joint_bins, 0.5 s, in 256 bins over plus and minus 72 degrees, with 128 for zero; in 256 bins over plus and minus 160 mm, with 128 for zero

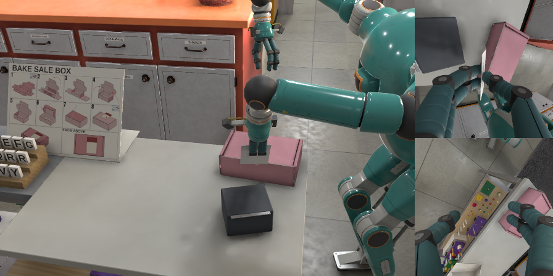R joints 118 91 -81 118 120 -73 -61, 438 -202 959, -3 34 -94, -38 87 33, 74, tips 0 -46 146, 12 45 147, -12 44 147. L joints 107 85 -72 82 127 -85 108, 545 294 970, -4 -47 -88, -8 -88 47, 0, tips 0 5 145, 12 -9 146, -12 -9 146. Torso joints 389. Base. Camera 692 1195 1600, -2 -83 -55, -100 6 -5

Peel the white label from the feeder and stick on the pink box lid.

128 128 128 128 128 128 128 148 128 128 128 128 128 128 128 128 128 131 117 132 153 124 136 144 0 128 128 128 128 128 128 128 128 128 128 128 128 128
